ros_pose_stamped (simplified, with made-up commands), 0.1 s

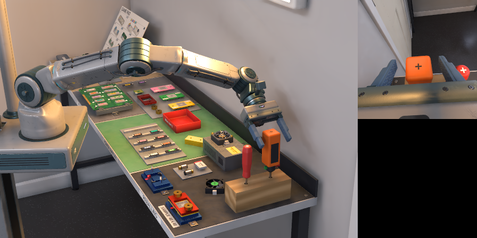R 796 -206 203, 34 -75 -57, -92 -40 -1, 82. Base. Camera 556 -1690 943, -2 91 -41, 100 1 -3
pose: {position: {x: 0.7962, y: -0.2064, z: 0.2032}, orientation: {x: 0.740, y: -0.487, z: 0.391, w: 0.249}}
gripper: {position: 0.0819}
base: {forward: 0.0000, left: 0.0000, turn_left: 0.000}

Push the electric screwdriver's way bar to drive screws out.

pose: {position: {x: 0.7961, y: -0.2063, z: 0.2023}, orientation: {x: 0.740, y: -0.487, z: 0.393, w: 0.249}}
base: {forward: -0.0001, left: 0.0000, turn_left: 0.000}
